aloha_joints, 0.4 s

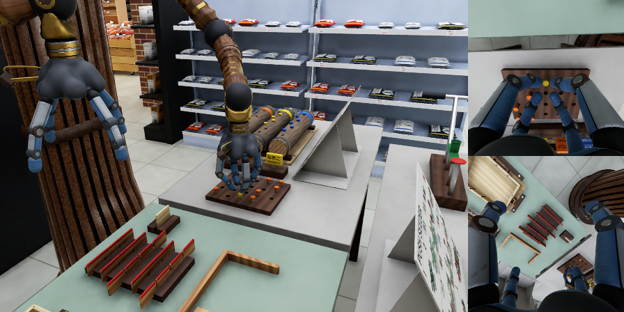R joints 91 60 -102 125 59 -97 -55, 474 -423 339, 0 0 -100, 0 100 0, 195, tips 0 -110 179, 109 0 179, 0 109 179, -109 0 179. L joints 21 41 -89 71 43 -76 102, 621 -4 72, 0 0 -100, -68 -73 0, 29, tips 0 25 179, 24 0 179, 0 -24 179, -24 0 179. Torso joints 642. Base. Camera 1100 -882 621, -45 79 -41, 87 48 -2
[0.360, 0.722, -1.553, 1.233, 0.748, -1.331, 1.787, 0.15, 0.000, 0.025, 0.179, 0.024, 0.000, 0.179, 0.000, -0.024, 0.179, -0.024, 0.000, 0.179, 1.596, 1.055, -1.788, 2.183, 1.026, -1.701, -0.962, 1.00, 0.000, -0.110, 0.179, 0.109, 0.000, 0.179, 0.000, 0.109, 0.179, -0.109, 0.000, 0.179, 0.642, 0.000, 0.000, 0.000]

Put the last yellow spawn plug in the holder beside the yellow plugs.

[0.363, 0.720, -1.554, 1.231, 0.744, -1.324, 1.784, 0.15, 0.000, 0.025, 0.179, 0.024, 0.000, 0.179, 0.000, -0.024, 0.179, -0.024, 0.000, 0.179, 1.596, 1.054, -1.788, 2.182, 1.026, -1.701, -0.963, 1.00, 0.000, -0.110, 0.179, 0.109, 0.000, 0.179, 0.000, 0.109, 0.179, -0.109, 0.000, 0.179, 0.642, 0.000, 0.000, 0.000]
